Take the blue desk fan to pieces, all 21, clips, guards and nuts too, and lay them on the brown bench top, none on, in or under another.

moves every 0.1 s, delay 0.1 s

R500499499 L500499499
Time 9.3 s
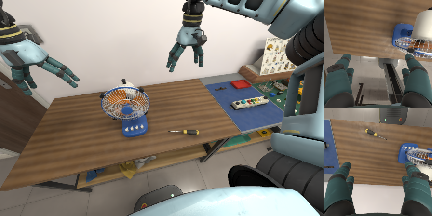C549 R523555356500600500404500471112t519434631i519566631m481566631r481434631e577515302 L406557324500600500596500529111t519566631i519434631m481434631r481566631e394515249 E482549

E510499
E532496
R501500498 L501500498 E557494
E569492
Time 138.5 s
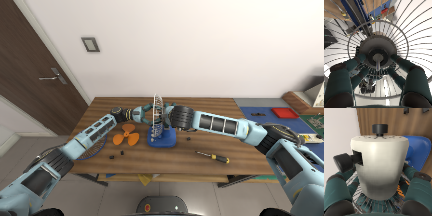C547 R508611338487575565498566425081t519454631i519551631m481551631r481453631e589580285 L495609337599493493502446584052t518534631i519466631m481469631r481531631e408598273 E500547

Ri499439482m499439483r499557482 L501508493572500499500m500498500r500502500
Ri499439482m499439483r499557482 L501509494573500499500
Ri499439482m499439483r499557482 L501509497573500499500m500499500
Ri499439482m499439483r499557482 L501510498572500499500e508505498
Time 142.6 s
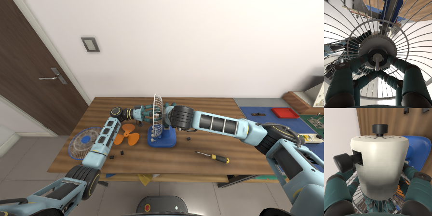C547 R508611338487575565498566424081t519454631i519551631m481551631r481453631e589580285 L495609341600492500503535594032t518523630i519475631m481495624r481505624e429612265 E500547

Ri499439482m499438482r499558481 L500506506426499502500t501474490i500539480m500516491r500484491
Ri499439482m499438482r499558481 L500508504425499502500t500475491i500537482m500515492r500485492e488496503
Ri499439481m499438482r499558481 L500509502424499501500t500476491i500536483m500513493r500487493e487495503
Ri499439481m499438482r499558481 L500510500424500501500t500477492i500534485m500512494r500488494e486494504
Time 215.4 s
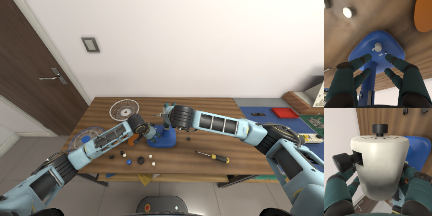C547 R508611338487575565498565424081t519454631i519552631m481551632r481454632e589580285 L487649330527593526431500573029t519523631i519478631m481476631r481524631e411602270 E500547

Ri497437480m497436480r497559480 Lm500501500r500499500
Ri497437481m497436481r497559481
Ri497438481m497436480r497558480
Ri497438481m497436480r497558480
Ri497438481m497436481r497558481 Lt500499500i500501500m500501500r500499500
Ri497438481m497436481r497558481
Ri497438481m497436481r497558481 L500500498
Ri497437481m497436481r497558481 L500509498
Ri497437481m497436481r497558481 L500520498
Ri497437481m497436481r497558481 L500524499
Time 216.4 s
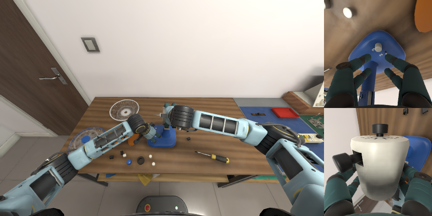C547 R508611338487575565498565424081t519454631i519552631m481551632r481454632e589580285 L487650330527593526431500573028t519522631i519478631m481477631r481523631e411603270 E500547

Ri497437480m497436480r497559480 L500520499
Ri497437480m497436480r497559480 L500511499
Ri497438481m497436480r497559480
Ri497438481m497436480r497558480
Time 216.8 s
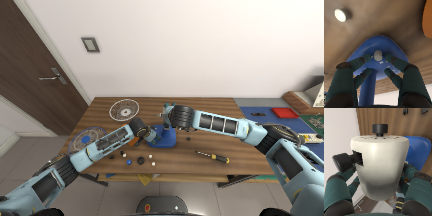C547 R508611338487575565498565424081t519454631i519552631m481551632r481454632e589580285 L487657330527593526431500573028t519522631i519478631m481477631r481523631e411604269 E500547

Ri497438481m497436480r497558480
Ri497438481m497436481r497558481
Ri497438481m497436481r497558481 Lt500501500
Ri497438481m497436481r497558481 Lt500495500i500505500m500505500r500495500
Ri497437481m497436481r497558481
Ri497437481m497436481r497558481 Li500505500m500505500r500495500
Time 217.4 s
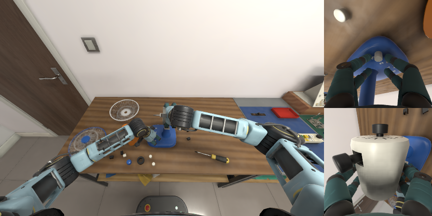C547 R508611338487575565498565424081t519454631i519552631m481551632r481454632e589580285 L487657330527593526431500573024t519520631i519480631m481479631r481521631e412604269 E500547

Ri497437481m497436481r497558481 Lt500495500i500505500m500505500r500495500
Ri497437480m497436480r497559480 Lt500495500i500505500m500505500r500495500
Ri497437480m497436480r497559480 Lt500498500i500505500m500505500r500495500
Ri497437481m497436480r497558480 Lt500501500i500501500m500505500r500495500
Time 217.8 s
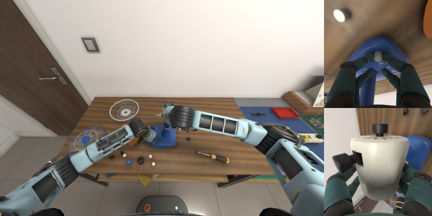C547 R508611338487575565498565424081t519454631i519552631m481551632r481454632e589580285 L486657330527593526431500573015t519515631i519484631m481485631r481515631e411604269 E500547

Ri497438481m497436480r497558480 Lm500505500r500495500
Ri497438481m497436480r497558480 Lm500505500r500495500
Ri497438481m497436481r497558481 Lm500505500r500495500
Ri497438481m497436481r497558481 Lm500505500r500495500
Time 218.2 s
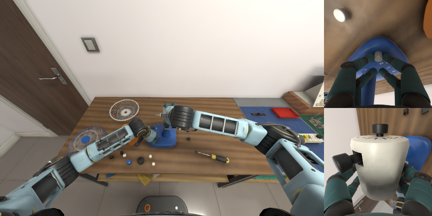C547 R508611338487575565498565424081t519454631i519552631m481551632r481454632e589580285 L486657330527593526431500573016t519517631i519485631m481491631r481510631e411604269 E500547

Ri497438481m497436481r497558481 Lm500505500r500495500
Ri497437481m497436481r497558481 Lt500490496i500515494m500513493r500487493
Ri497437481m497436481r497558481 Lt500479490i500531483m500528481r500472481
Ri497437481m497436481r497558481 Lt500470482i500542469m500538466r500462466
Ri497437481m497436481r497558481 Lt500472484r500463468
Ri497437481m497436480r497558480
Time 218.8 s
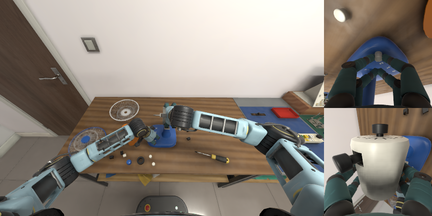C547 R508611338487575565498565424081t519454631i519552631m481551632r481454632e589580285 L487657330527593526431500573009t519513630i519488630m481495630r481505630e411604269 E500547

Ri497437481m497436480r497558480 L500498499m500537468
Ri497438481m497436480r497558480 L500497499
Ri497438481m497436480r497558480 L500495499
Ri497437481m497436481r497558481 L500494498
Ri497437481m497436481r497558481 L500491498e502500500
Ri497438481m497436481r497558481 L500492498
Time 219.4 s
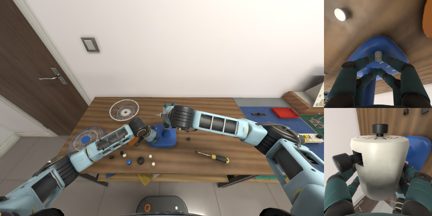C547 R508611338487575565498565424081t519454631i519552631m481551632r481454632e589580285 L486656330527593526431500573009t519513630i519488630m481496630r481505630e411604269 E500547

Ri497437481m497436481r497558481 L500494499
Ri497437480m497436480r497558480
Ri497437480m497436480r497558480
Ri497438481m497436480r497558480
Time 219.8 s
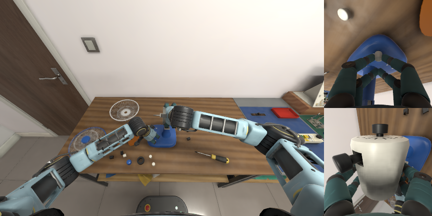C547 R508611338487575565498565424081t519454631i519552631m481551632r481454632e589581285 L486655330527593526431500573009t519513630i519488630m481496630r481505630e411604268 E500547

Ri497438481m497436480r497558480
R500501499t500533495i497445487m497443487r498551486 L501499498t500474486i500539471m500536470r500465470
R500500499t500514500i499476500m499475500r499523499 L504494491500501500500t500479490i500533479m500530478r500471478
Rt500499500i500501500m500501500r500499500 L510489482500503500500t500484493i500527485m500524484r500476484
R501499498t500497500i500503500m500503500r500497500 L519491467500507500500t500487495i500523488m500520488r500480488
R502497497t500495500i500504500m500504500r500495500 L529497452500510500500t500488496i500520490m500518490r500483490
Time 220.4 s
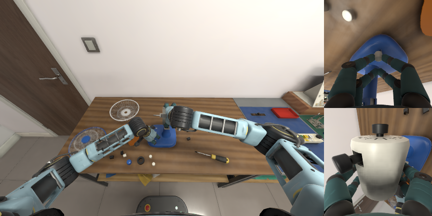C547 R508611339487575565498566425084t519453631i519553631m481553632r481453632e589581285 L488653328528593525432500573010t519514630i519488630m481495630r481505630e411604268 E500547

R502488488t500484500i500512500m500512500r500486500 L535503442500512500500t500489496i500518491m500516491r500485491
R502476477t500486500m500512500 L538505437500513500500t500490496i500516492m500514492r500486492
R504469471500499503500t500491499i500505500m500507499r500491499 L536508439499513500500t500491497i500515493m500513493r500487493
R506467472499498506500i500498500m500499499 L532511445499512500500i500515494
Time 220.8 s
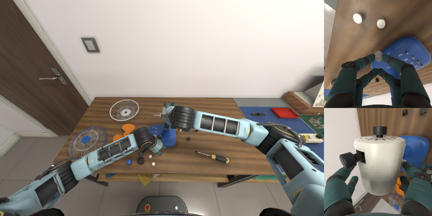C547 R508608336487575565498566425108t519439631i519564631m481564632r481441632e589580285 L498653311530593522442500581011t519515630i519487630m481495630r481506630e413607265 E500547

R511475482497496514500i500497500 L524519460499509500500i500514494m500512494r500488494
R515483494496493523500m500497500 L514527477t500492497
R519490503494491530500 L506527490m500511494r500489494
R521492507493490533500 L502521496i500513494
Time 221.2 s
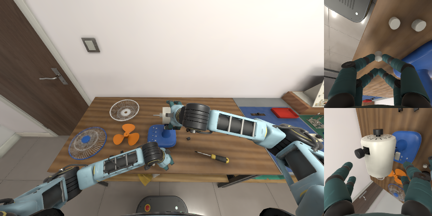C547 R511599329474573563492563423108t519438631i519562631m481563631r481438631e598578281 L507659297532593518451500587011t519515630i519487631m481495630r481506630e417611262 E500547

R522492508491489534500 L500512498r500489495
R521492508490489534500
R521492509489489533500
R521492511488489533500
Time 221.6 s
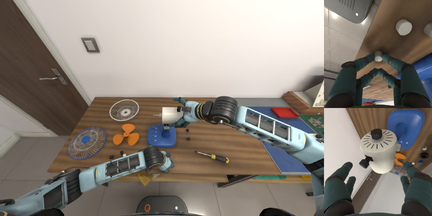C547 R516597331441563551481550415108t519437631i519562631m481562631r481438631e613575264 L507664296532593518451500587011t519515630i519487631m481495630r481506630e417611261 E500547

R522492512487488532500
R522492513487488531500
R521492512486486530500
R519492510485485530500
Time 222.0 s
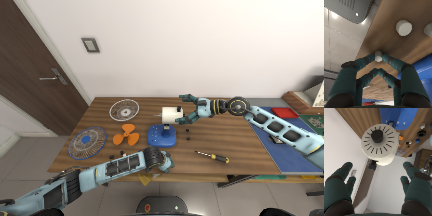C547 R523595334416544533479529407108t519437631i519562631m481562631r481438631e617575257 L507664296532593518451500587011t519515630i519487630m481495630r481506630e417611261 E500547

R518492509485483529500
R517492509485483528500
R512494506488486521500
hold
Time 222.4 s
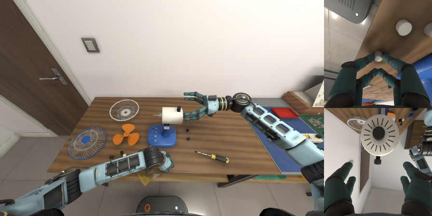C547 R530592338402517511491507401108t519437631i519562631m481562631r481438631e611584260 L507664296532593518451500587011t519515630i519487630m481495630r481506630e417611261 E500547

hold
hold
hold
R499499499
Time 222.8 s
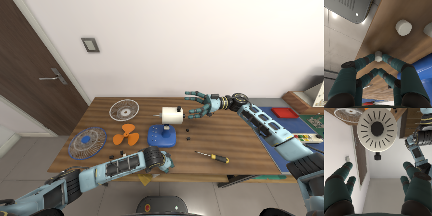C547 R532591338400507503497500400109t519437631i519562631m481562631r481438631e607587263 L507664296532593518451500587011t519515630i519487630m481495630r481506630e417611261 E500547

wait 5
R498499499
R497499499
hold
hold
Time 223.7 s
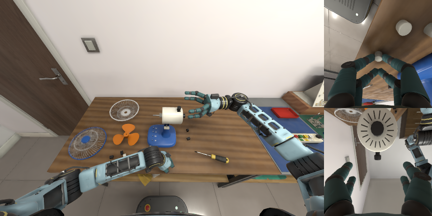C547 R531591338400507503497500400109t519437631i519562631m481562631r481438631e607587263 L507664296532593518451500587011t519515630i519487630m481495630r481506630e417611261 E500547

hold
L499499499t500494498i500511496m500509496r500491496
Lt500497499i500505498m500504498r500496498
L499498499t500501500i500499500m500499500r500501500
L499496499t500503500i500497500m500497500r500503500
L498484499501499500500t500505500i500496500m500496500r500505500
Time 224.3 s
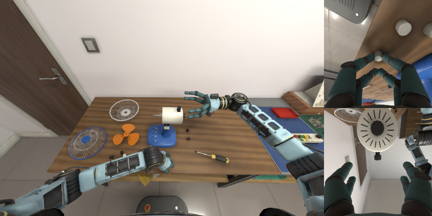C547 R531591338400507503497500400109t519437631i519562631m481562631r481438631e607587263 L507664296532593518451500587013t519516631i519486631m481494630r481507630e417611261 E500547

L494472500500496500500t500509500i500491500m500486500r500513500
L475472504499483502500t500506500i500493500r500513500
L452481509498467504500t500502500m500489500e480499485
L434491512499455505500r500505500e474499475
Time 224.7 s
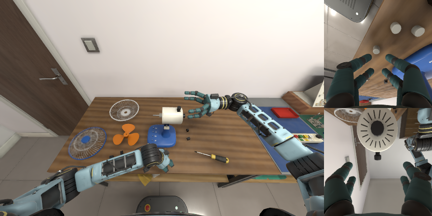C547 R531591338400507503497500400109t519437631i519562631m481562631r481438631e607587263 L502657297529593520443500582029t519524631i519478631m481482631r481519630e415610261 E500547

L425496514501448505500
L422497514504446504500
L421498515506445503500
L421498515509446502500
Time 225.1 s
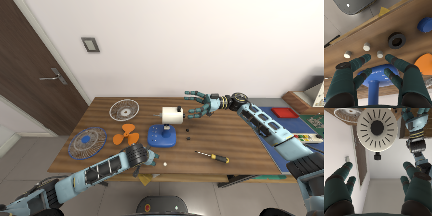C547 R531591338400507503497500400109t519437631i519562631m481562631r481438631e608587263 L482655301512594531411497545029t519523631i519477631m481478631r481522630e405609253 E500547

L420499515512446501500r500501501
L420499515516447499500
L424499514517450498500
L445498509514464499500
